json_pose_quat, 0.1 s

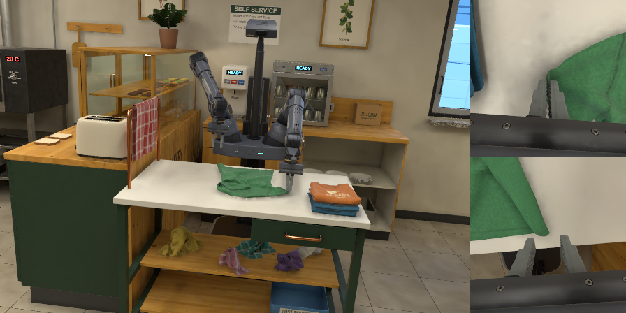R 364 -168 909, 3 1 -100, 0 -100 -1, 34. L 660 227 807, 17 0 -99, -2 -100 0, 3. Base. Camera 2509 166 1452, -96 -11 -27, -13 99 6
{"right": {"position": [0.364, -0.168, 0.909], "rotation": [0.004, -1.000, 0.000, -0.017], "gripper": 0.034}, "left": {"position": [0.660, 0.227, 0.807], "rotation": [0.000, 0.996, -0.010, 0.085], "gripper": 0.003}, "base": [0.000, 0.000, 0.000]}

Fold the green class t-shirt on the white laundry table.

{"right": {"position": [0.341, -0.186, 0.912], "rotation": [0.001, -1.000, 0.009, 0.001]}, "left": {"position": [0.660, 0.227, 0.808], "gripper": 0.000}}
